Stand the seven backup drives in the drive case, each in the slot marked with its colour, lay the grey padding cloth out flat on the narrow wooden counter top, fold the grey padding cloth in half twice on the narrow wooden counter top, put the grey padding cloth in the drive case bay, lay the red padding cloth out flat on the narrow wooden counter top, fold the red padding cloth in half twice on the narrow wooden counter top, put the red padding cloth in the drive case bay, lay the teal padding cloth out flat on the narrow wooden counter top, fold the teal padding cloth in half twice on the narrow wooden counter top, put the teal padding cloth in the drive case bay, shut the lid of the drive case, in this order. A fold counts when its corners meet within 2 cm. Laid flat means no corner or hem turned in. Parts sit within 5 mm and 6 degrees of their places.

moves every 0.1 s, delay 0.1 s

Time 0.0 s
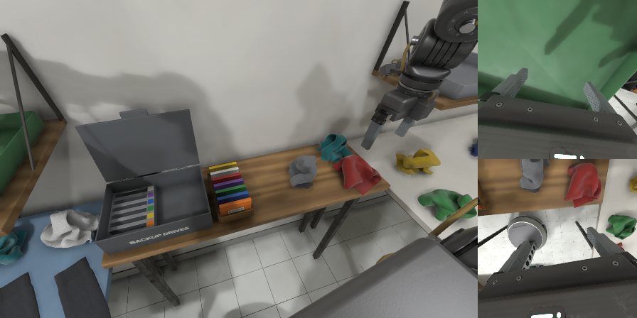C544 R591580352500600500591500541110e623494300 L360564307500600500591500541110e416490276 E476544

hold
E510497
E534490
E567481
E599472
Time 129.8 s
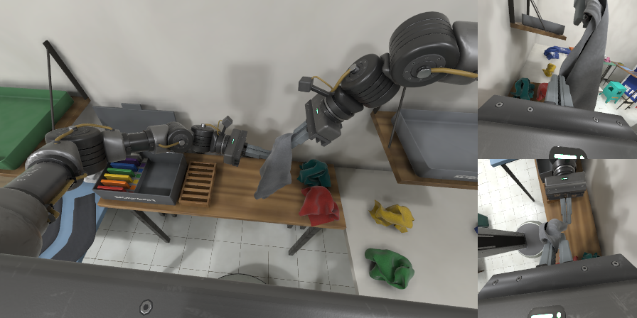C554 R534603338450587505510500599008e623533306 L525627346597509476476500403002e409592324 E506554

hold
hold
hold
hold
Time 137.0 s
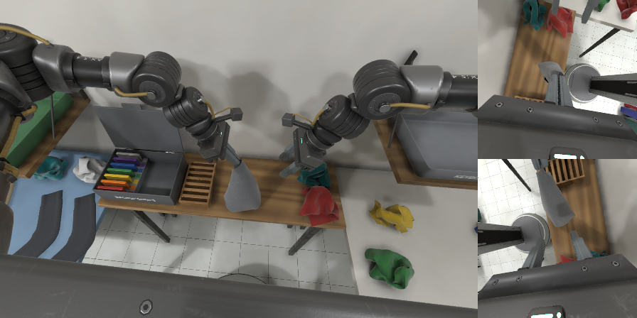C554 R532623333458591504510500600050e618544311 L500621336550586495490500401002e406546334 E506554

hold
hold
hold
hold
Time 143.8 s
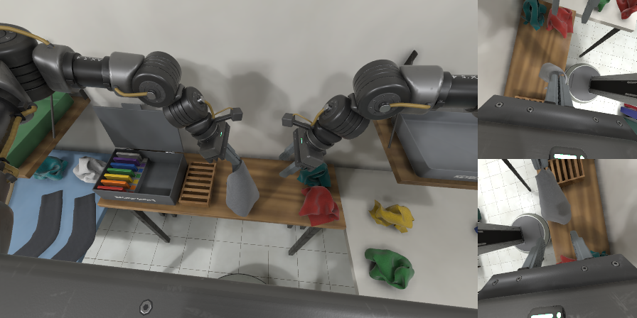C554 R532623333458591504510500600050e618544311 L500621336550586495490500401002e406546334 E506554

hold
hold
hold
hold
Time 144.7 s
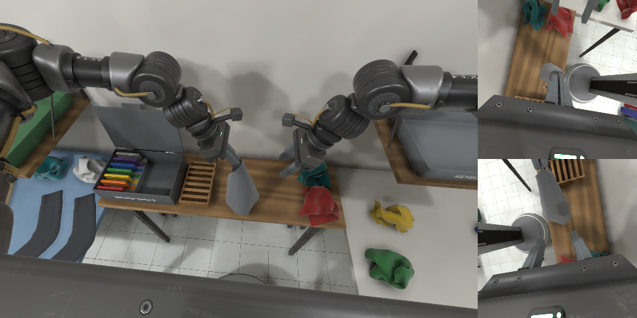C554 R532623333458591504510500600050e618544311 L500621336549587496490501400002e406545334 E506554

L499488505507497507500
L499485506509496510500
L500483508511496512500
L500484509511497513500
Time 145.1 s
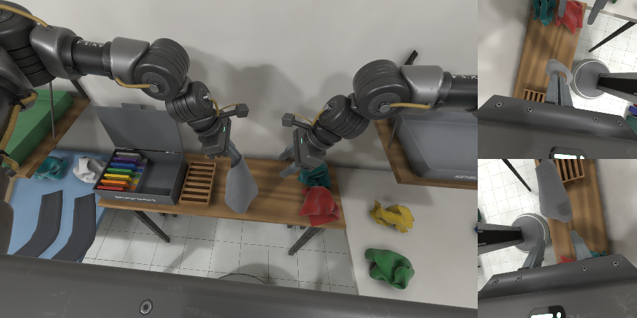C554 R532623333458591504510500600050e618544311 L499616339538592508494511401002e414536335 E506554

L500485512512497513500
L500488514513497512500
L501490516513498512500e540473498
L501491516513499513500
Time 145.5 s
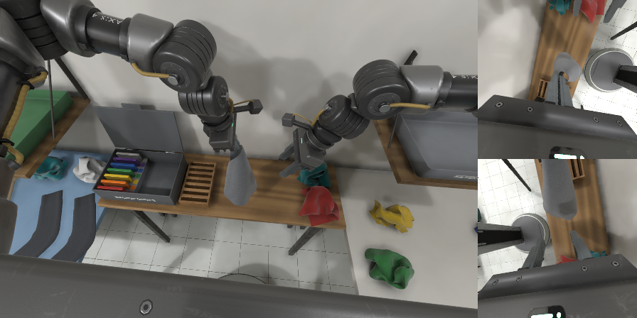C554 R532623333458591504510500600050e618544311 L500611344522594525494527404002e428524336 E506554

L502491516514499513500
L502491515514498512500e543477492
Re499496500 L502491514513498511500e544473488
L501491513511499510500e541473485
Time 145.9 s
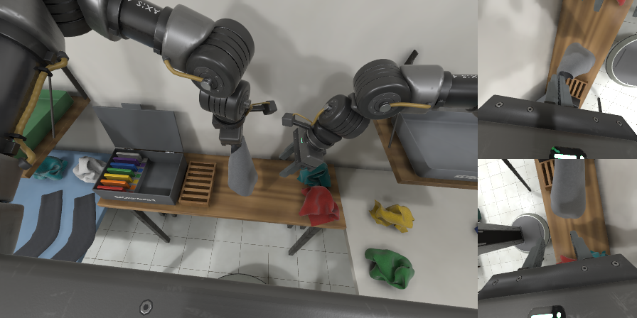C554 R532623333458591504510500600050e618544311 L500607350507591541491542410002e441517334 E506554

L501493509508499508500e531481488
L500496506505499505500e521487491
hold
hold
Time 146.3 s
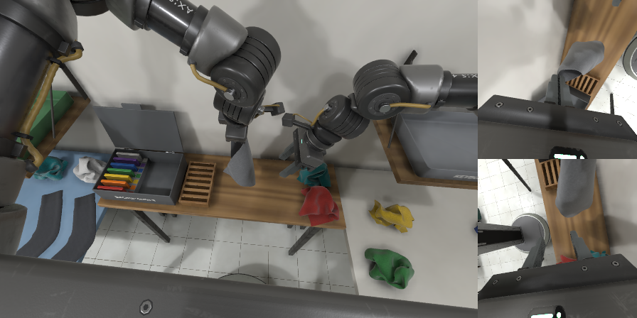C554 R532623333458591504510500600050e617543311 L500605354497586550488550414002e455509329 E506554

L499500500
hold
hold
hold
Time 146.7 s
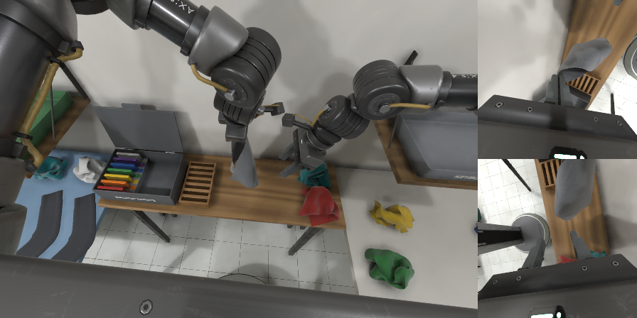C554 R532623333458591504510500600050e618543311 L500605354498587550488549414002e455509329 E506554

hold
hold
hold
hold
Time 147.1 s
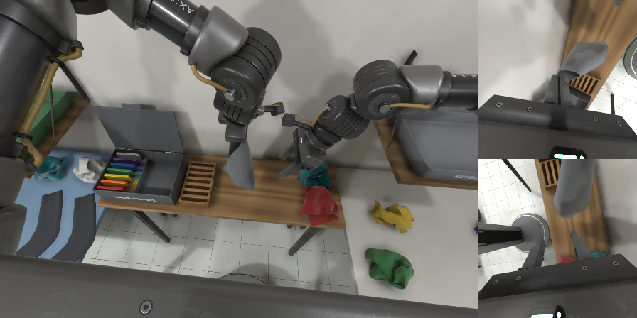C554 R532623333458591504510500600050e618543311 L500605354498587550488549414002e455509329 E506554

hold
hold
hold
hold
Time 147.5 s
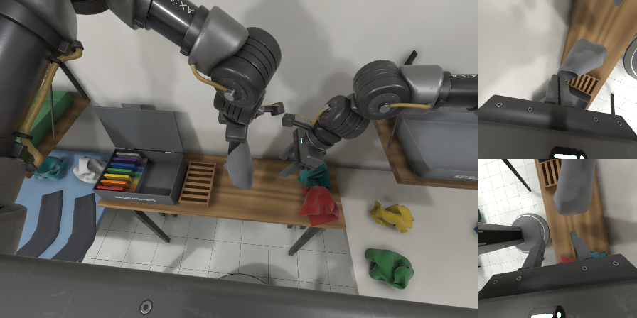C554 R532623333458591504510500600050e618543311 L500605354498587550488549414002e455509329 E506554

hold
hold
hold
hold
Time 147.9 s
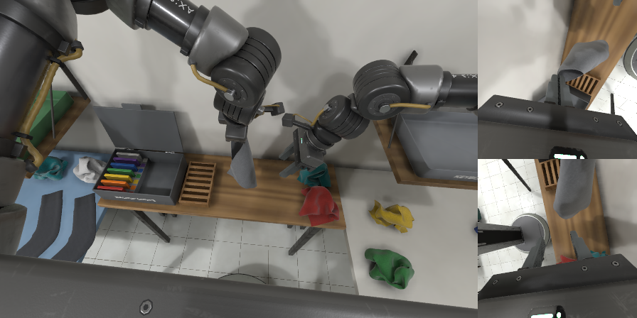C554 R532623333458591504510500600050e618543311 L500605354498587550488549414002e455509329 E506554

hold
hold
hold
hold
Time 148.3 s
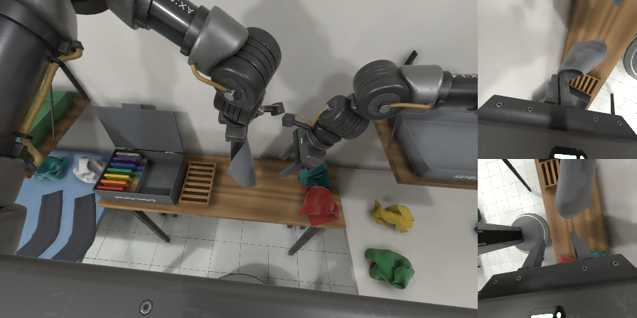C554 R532623333458591504510500600050e618543311 L500605354498587550488549414002e455509329 E506554

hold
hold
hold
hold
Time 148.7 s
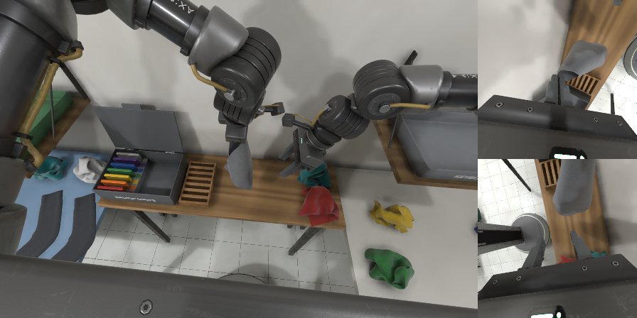C554 R532623333458591504510500600050e618543311 L500605354498587550488549414002e455509329 E506554

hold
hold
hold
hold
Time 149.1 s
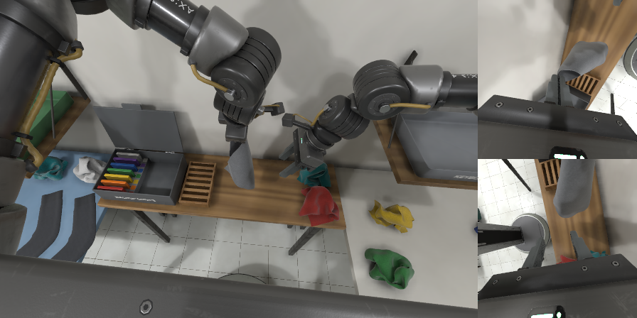C554 R532623333458591504510500600050e618543311 L500605354498587550488549414002e455509329 E506554

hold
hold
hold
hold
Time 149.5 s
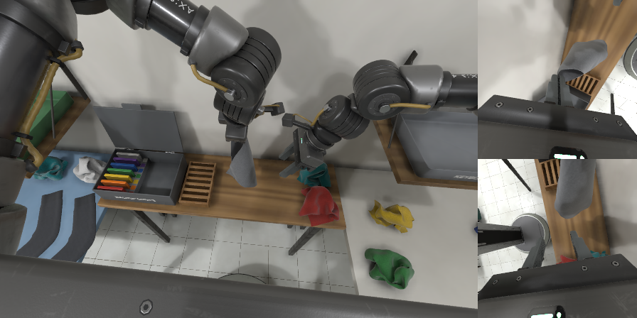C554 R532623333458591504510500600050e618543311 L500605354498587550488549414002e455509329 E506554

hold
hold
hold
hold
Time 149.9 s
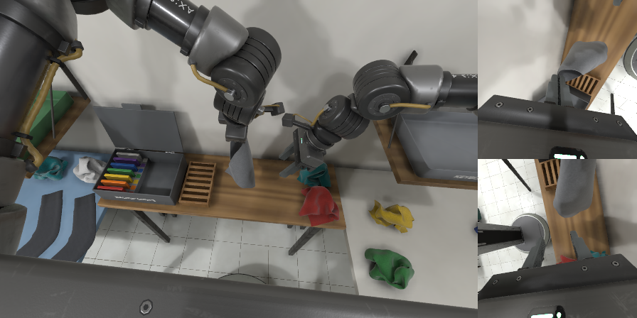C554 R532623333458591504510500600050e618543311 L500605354498587550488549414002e455509329 E506554

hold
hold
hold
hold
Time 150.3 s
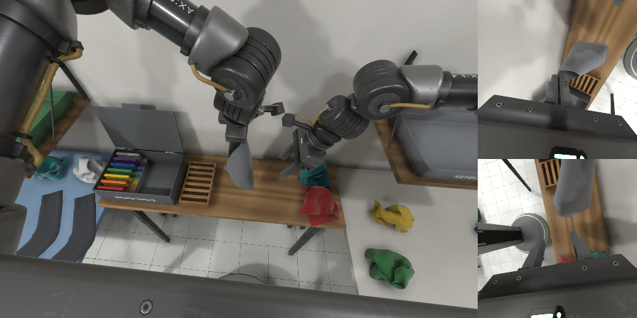C554 R532623333458591504510500600050e618543311 L500605354498587550488549414002e455509329 E506554

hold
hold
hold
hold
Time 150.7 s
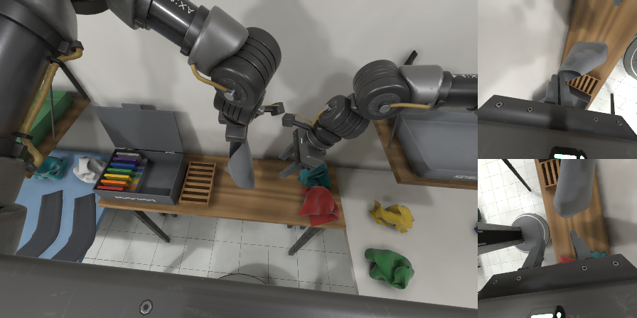C554 R532623333458591504510500600050e618543311 L500605354498587550488549414002e455509329 E506554

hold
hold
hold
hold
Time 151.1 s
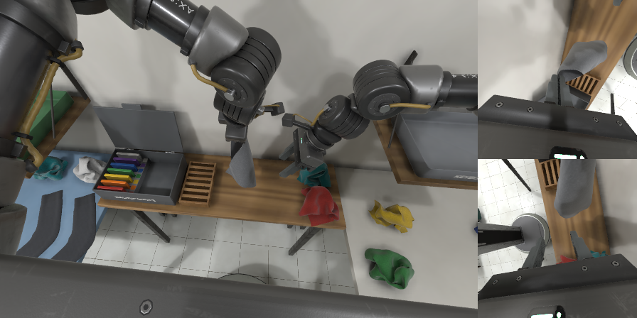C554 R532623333458591504510500600050e618543311 L500605354498587550488549414002e455509329 E506554

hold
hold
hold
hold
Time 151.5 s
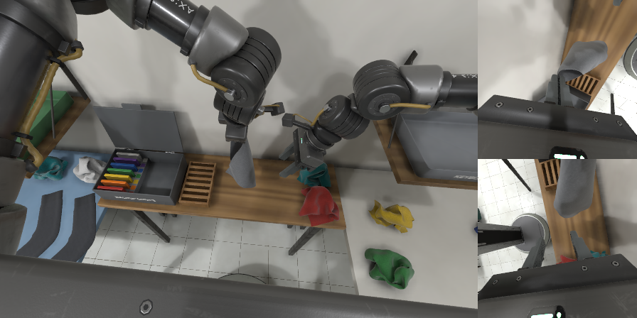C554 R532623333458591504510500600050e618543311 L500605354498587550488549414002e455509329 E506554

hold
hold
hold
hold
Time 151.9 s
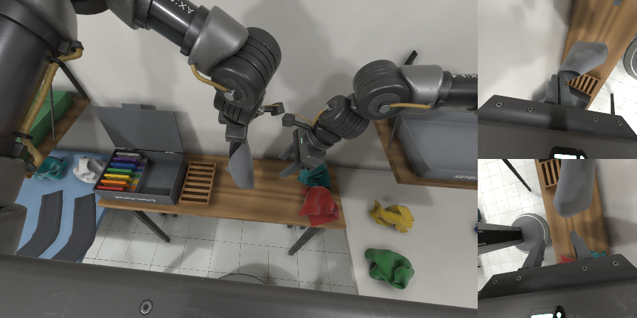C554 R532623333458591504510500600050e618543311 L500605354498587550488549414002e455509329 E506554

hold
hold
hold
R500501499500501501500
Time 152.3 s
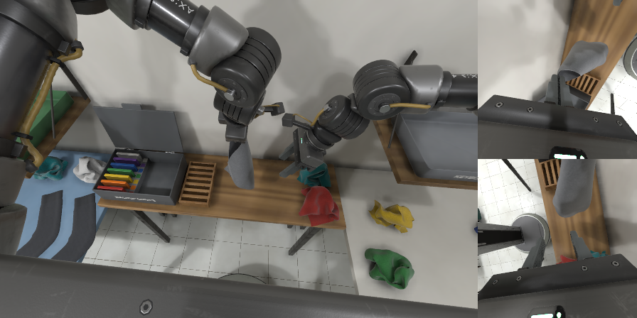C554 R532623333458591504510500600050e618543311 L500605354498587550488549414002e455509329 E506554

R500502498500502502500 L501500500500499499500
R500503498501504503500 L502499501500498499500
R500504498502505504500 L502499501500497498500
R501506496503505505500 L502499501500496497500
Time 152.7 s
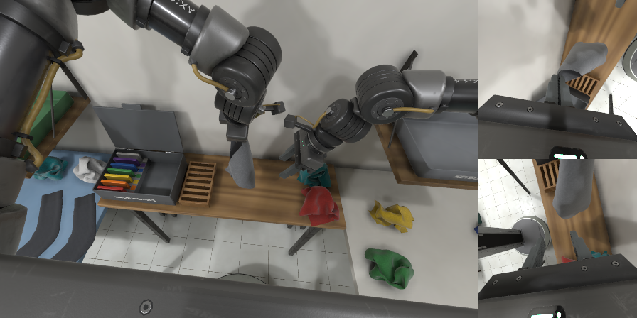C554 R532624333455589507514499599050e619545310 L501605354498587550490549414002e455509329 E506554

R502508496503507506500 L503499501499495496500
R501509495503508507500 L504498501499494496500
R501510495504510509500 L504498501499493496500
R501512494505511510500 L504499501498492495500
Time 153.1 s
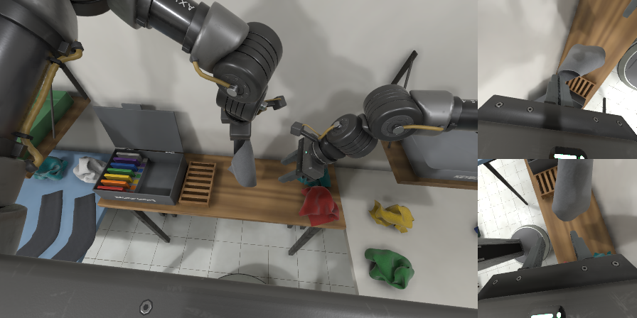C554 R533627331449585516524497597050e625551306 L502605355498587549499549413002e455509329 E506554

R502513494505512511500 L505499501498492494500
R502512494506512511500 L505498502498492494500
R502512494506512511500 L504498502498492494500
R502512494506512511500 L504498501498491494500
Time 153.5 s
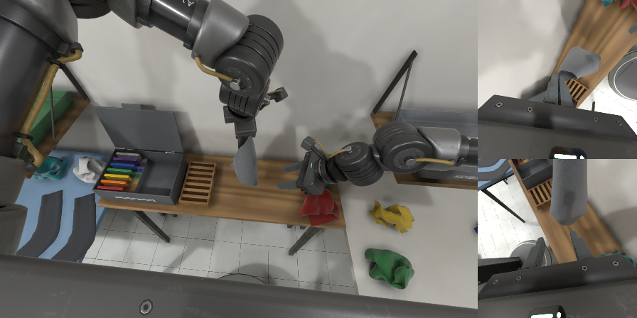C554 R533632329441574531540494591050e634563297 L504604355500589546513546412002e454510329 E506554

R502513494505512512500 L505498501499491494500
R503512494505512511500 L505498502499491494500
R503512494506513511500 L505498502498491494500
R501511495506514510500 L505498502498491494500
